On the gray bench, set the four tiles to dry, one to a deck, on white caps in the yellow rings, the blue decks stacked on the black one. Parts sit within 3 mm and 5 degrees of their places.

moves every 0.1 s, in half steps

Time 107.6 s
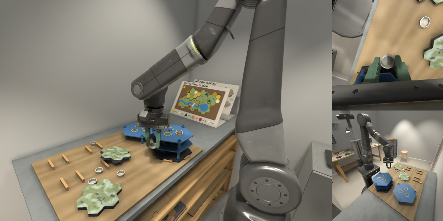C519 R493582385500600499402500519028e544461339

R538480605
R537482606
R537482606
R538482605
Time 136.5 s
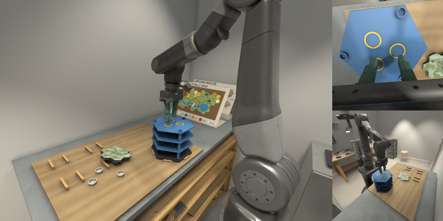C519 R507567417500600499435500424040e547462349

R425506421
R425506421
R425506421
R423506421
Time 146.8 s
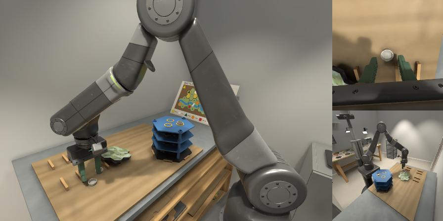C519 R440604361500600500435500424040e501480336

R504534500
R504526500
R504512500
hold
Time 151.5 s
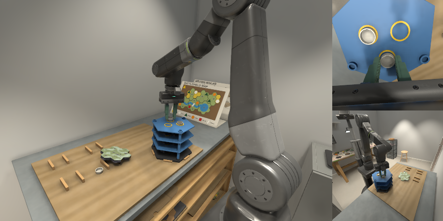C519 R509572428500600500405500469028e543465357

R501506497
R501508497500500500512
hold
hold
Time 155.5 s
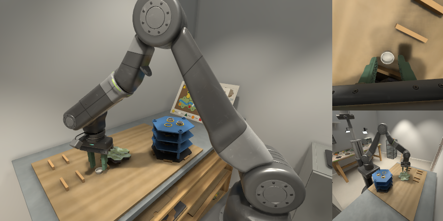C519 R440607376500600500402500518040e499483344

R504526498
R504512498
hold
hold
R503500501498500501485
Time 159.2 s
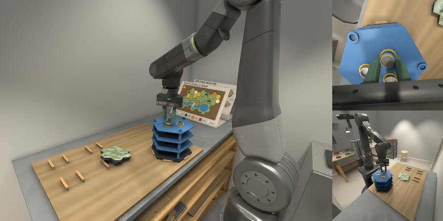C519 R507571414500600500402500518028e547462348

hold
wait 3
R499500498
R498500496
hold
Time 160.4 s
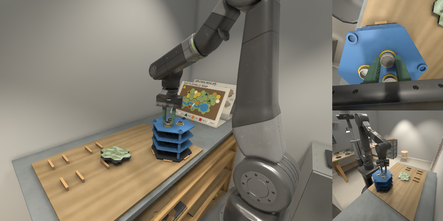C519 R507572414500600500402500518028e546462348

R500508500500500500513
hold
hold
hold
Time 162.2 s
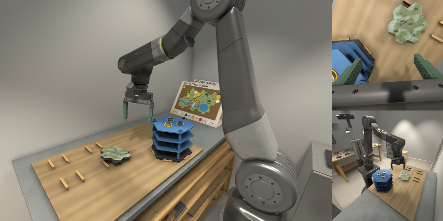C519 R472570412494599492401495516103e528469356

R417562493492496507500
R432580493492498507500
R452594494493498509500
R472594496494498507500
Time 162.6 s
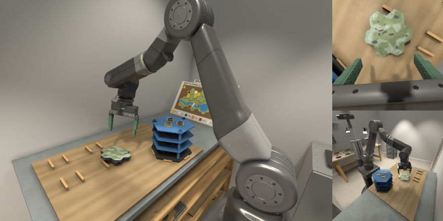C519 R453588410488598485402490514103e514478363

R488578498
R497554499499500503500
R502526499
hold
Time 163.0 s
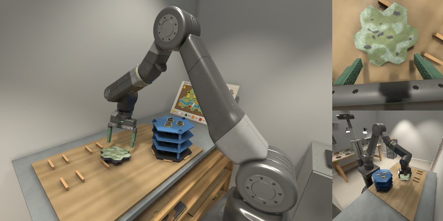C519 R451600410486598483402489514103e508484367

hold
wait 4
R504498498
hold
hold
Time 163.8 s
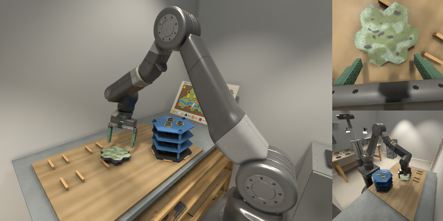C519 R452600410486598484402488514103e509483367

hold
R498518496
R495538493
R495540493
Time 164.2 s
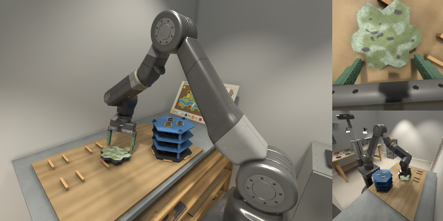C519 R451606409486598484402489514103e507485368

R498530494
R500514496
hold
hold
R502500499500500500467
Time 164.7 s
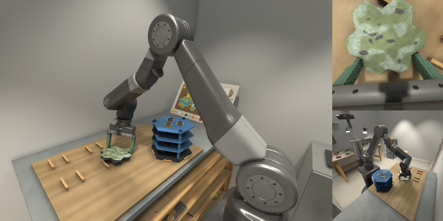C519 R450609409486598484402488514103e505487369

hold
hold
hold
hold
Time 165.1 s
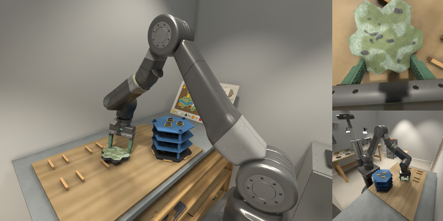C519 R450609409486598484402489514081e504487369

hold
hold
hold
hold
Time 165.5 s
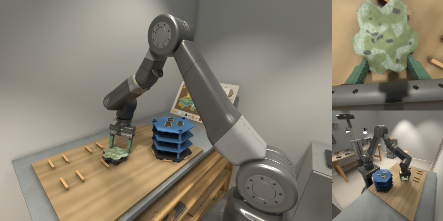C519 R450609409486598484402489514073e504487369

R502484499
R502468499
R504442500500500500496
R507420501502500499500
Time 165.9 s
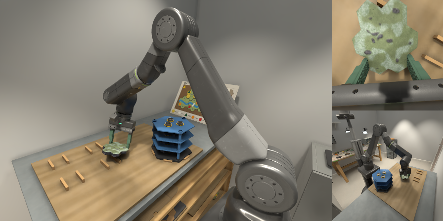C519 R451600409486598484402489514071e507484367

R515404505506502498500
R522400506507502495500
R535404512506502493496
R548412517506502493500
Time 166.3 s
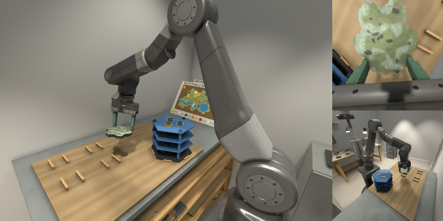C519 R457579411490599489401492515070e517475361

R565426521507502495506
R580442526507502495500
R592462530506502493506
R597478532506504493500
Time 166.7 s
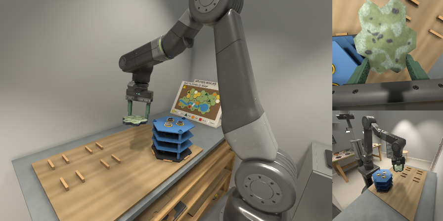C519 R474568417494600493402495516068e529469357

R600484533506504493500
R600486533507502495506
R600488533507502495500
R599488531506502493500
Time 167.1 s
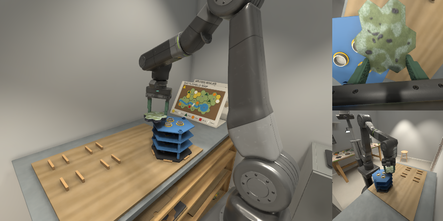C519 R493566423496600497402497518067e540465355

R599490531506502493506
R594496529507502495500
R567508520
R536516509
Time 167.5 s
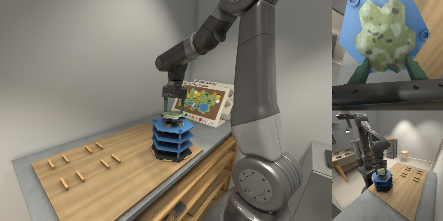C519 R513566429500600501402499519066e547463354

R514514503499500498506
hold
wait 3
R499498498500500500506
hold
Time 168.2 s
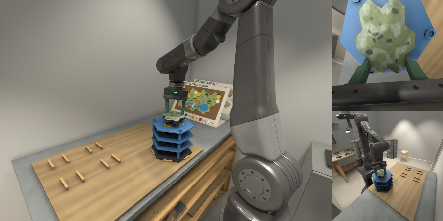C519 R514567430500600501402500519065e546463355

hold
R501500497
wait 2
R499508498502500499500
R499516498504500498500
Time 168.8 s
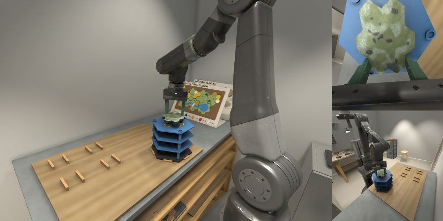C519 R514569430501600501402501519065e546464356

R502516499
R502512499501500502536
R501506497501500502500
hold
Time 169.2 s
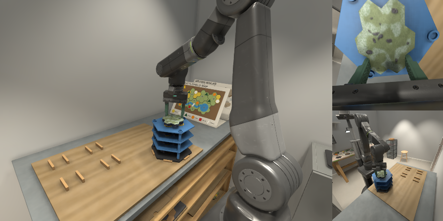C519 R514571430500600502402500519065e546464356

hold
hold
hold
hold
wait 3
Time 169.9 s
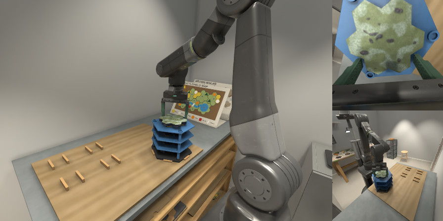C519 R514571430500600502402500519101e546464356

R500486500
R501472497
R509450490
R518432482
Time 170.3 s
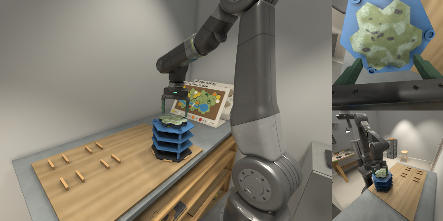C519 R514565429500600502402500519101e548463353

R521424478
R521428476
R514446481
R509466490
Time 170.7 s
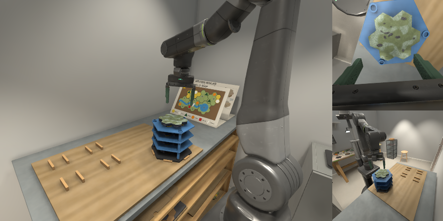C519 R518550425500600503402500519101e554460344

R505484496
hold
hold
hold
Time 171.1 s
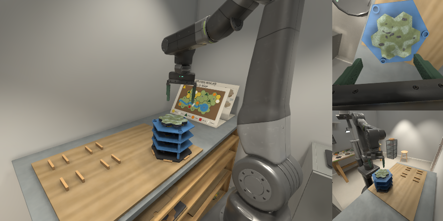C519 R519548424500600502402500519101e555460343

hold
hold
hold
hold
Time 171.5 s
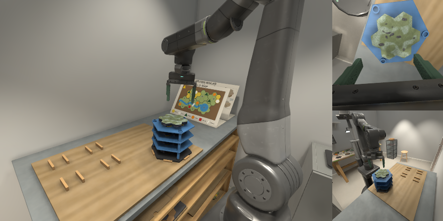C519 R519548424500600502402500519101e555460343

hold
hold
hold
hold
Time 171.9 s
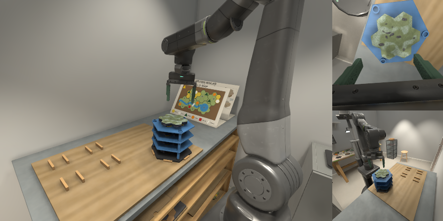C519 R519548424500600502402500519101e555460343

done
